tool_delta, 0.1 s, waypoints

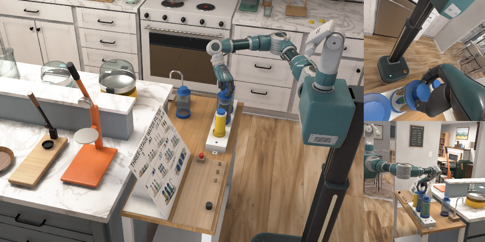R 233 1099 1703, -1 100 -1, 49 -1 -87, 34, tips 15 21 124, 24 70 125, 7 71 125, -10 43 56, -22 42 51. Base. Camera 2185, 1 60 80, 100 -2 0

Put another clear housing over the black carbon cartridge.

R500501501501499550486t502522495i498489497m500489496r500500500l500500500 B500500500
